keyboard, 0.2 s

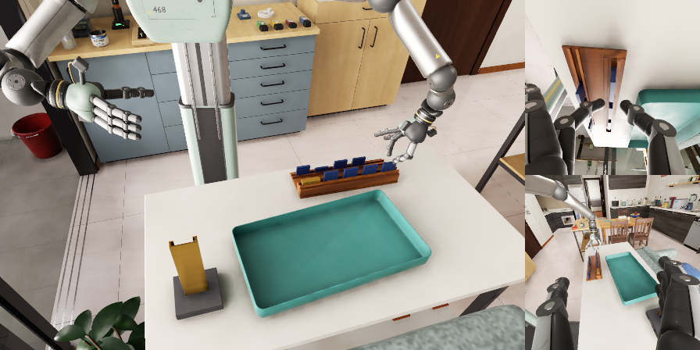R -275 403 642, 96 26 6, 7 -2 -100, 126, tips 0 -75 145, 23 74 147, 0 74 147, -23 74 147. L 448 728 863, -38 92 -8, 21 0 -98, 21, tips 0 20 145, 23 -101 131, 0 -19 146, -23 -102 129. Camera 843, 0 69 73, 100 0 0

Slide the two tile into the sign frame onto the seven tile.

L> f6 q1
